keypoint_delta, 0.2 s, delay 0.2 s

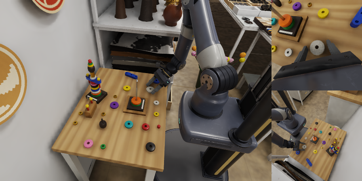R 108 660 729, -67 71 -23, -32 0 95, 68. Base. Camera 677, 2 68 73, 100 -2 0

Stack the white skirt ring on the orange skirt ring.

R501501500491500524508500475 B500500500
